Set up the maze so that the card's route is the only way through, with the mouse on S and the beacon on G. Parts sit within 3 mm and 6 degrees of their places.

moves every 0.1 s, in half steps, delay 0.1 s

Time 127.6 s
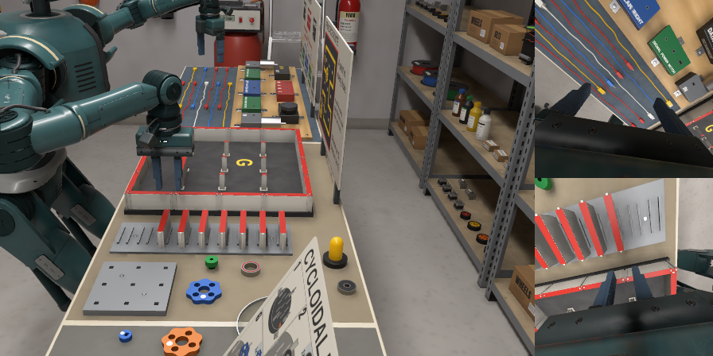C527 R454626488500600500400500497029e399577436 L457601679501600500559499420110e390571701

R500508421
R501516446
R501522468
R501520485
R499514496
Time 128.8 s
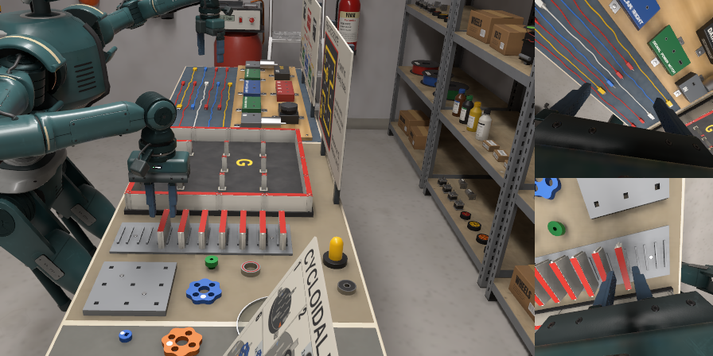C527 R454631474500600500400500497029e390576433 L457601679501600500559500420110e390571700

R500530500
R500530500
R500526500
R500520500
R500510500
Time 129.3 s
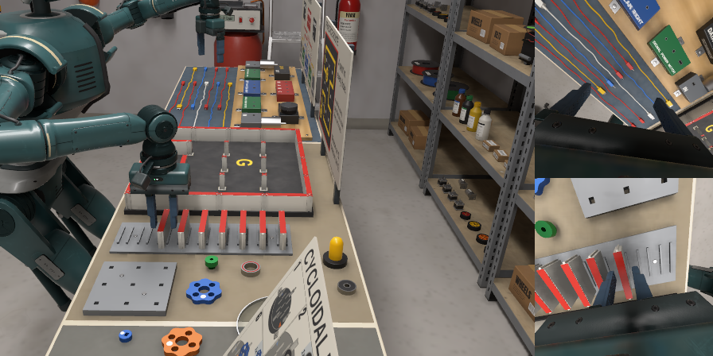C527 R454638474500600500400500497029e390577434 L457601679501600500559500420110e390571700

hold
hold
R500500500500500500471
hold
hold
hold
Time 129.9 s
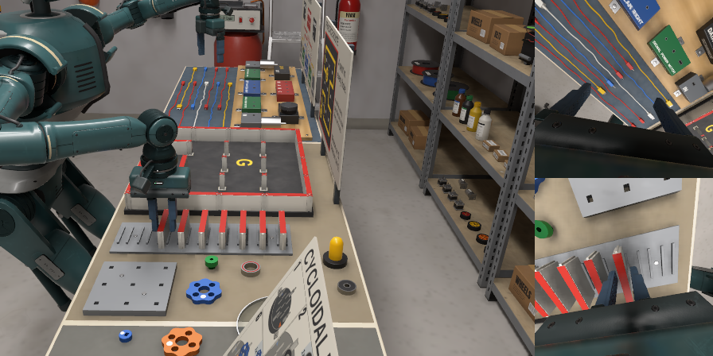C527 R454639474500600500400500497015e390577434 L457601679501600500559500420110e390571700

hold
hold
R500494500
R500480500
R500462500
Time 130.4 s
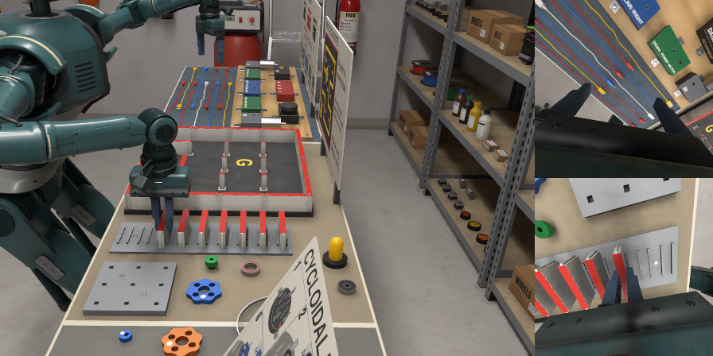C527 R454637474500600500400500497011e390577434 L457601679500600500559500420110e390571700

R498442501
R500438506500492500500
R502444516500478500500
R506460532498468501500e529494504
R507476547498466501500e541494508
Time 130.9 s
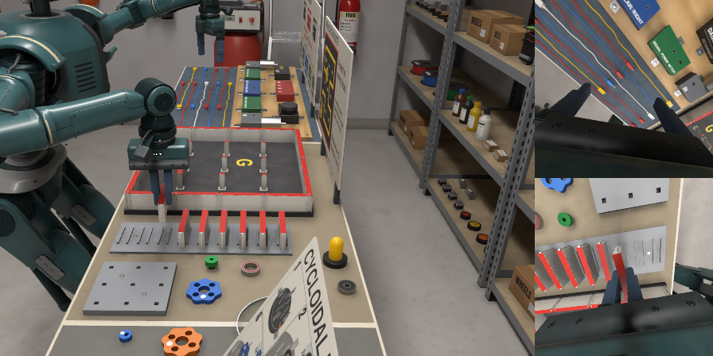C527 R454623478501600499402501483011e393575434 L457601679501600500559500420110e390570700

R508488555498466501500e549500512
R508498557497466499500e550502513
R508500557497466499500e549500516
R508500557499466498500
R508500557500466500500
